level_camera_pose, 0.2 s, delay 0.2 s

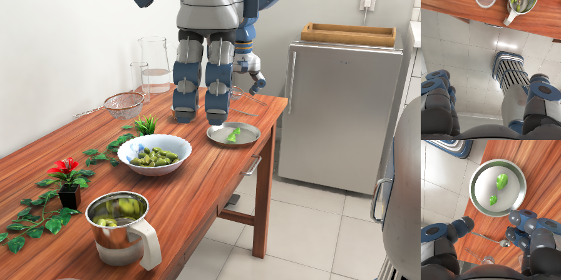R 90 367 1108, 0 100 0, -100 0 2, 47, tips 0 -36 109, 15 34 111, -15 34 111. L 2 128 418, 0 100 1, 15 0 99, 115, tips 0 72 116, 15 -71 117, -15 -71 117. Camera 512, 0 43 90, 100 0 0
R522592527500600500400500502047t500500500i500500500m500500500 L501532354500600501515500599115t500500500i500500500m500500500

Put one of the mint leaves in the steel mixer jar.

R520607528500600500407500536039t500505497i500495499m500495499 L502532350500600500514500599115
